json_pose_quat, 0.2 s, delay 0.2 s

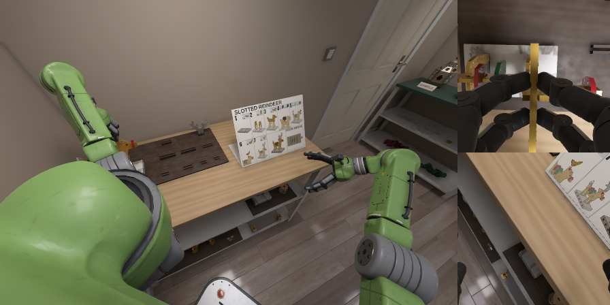R 624 -12 141, -9 78 -62, 89 34 29, 126, tips 18 -74 147, 18 74 147, -18 74 147, -18 -74 147. L 264 714 244, 11 19 -98, 83 -56 -2, 0, tips 19 8 146, 18 -8 146, -18 -8 146, -18 8 146. Base. Head 33 45. Camera 102 46 663, 59 38 -71, 54 -84 0
{"right": {"position": [0.624, -0.012, 0.141], "rotation": [0.263, -0.460, -0.775, -0.346], "gripper": 0.126, "thumb": [0.018, -0.074, 0.147], "index": [0.018, 0.074, 0.147], "middle": [-0.018, 0.074, 0.147], "ring": [-0.018, -0.074, 0.147]}, "left": {"position": [0.264, 0.714, 0.244], "rotation": [0.058, -0.880, -0.463, -0.090], "gripper": 0.000, "thumb": [0.019, 0.008, 0.146], "index": [0.018, -0.008, 0.146], "middle": [-0.018, -0.008, 0.146], "ring": [-0.018, 0.008, 0.146]}, "base": [0.000, 0.000, 0.000], "head": [0.567, 0.786]}

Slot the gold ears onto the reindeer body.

{"left": {"position": [0.264, 0.714, 0.234], "thumb": [0.019, -0.008, 0.138], "index": [0.018, 0.015, 0.134], "middle": [-0.018, 0.015, 0.134], "ring": [-0.018, -0.016, 0.133]}}
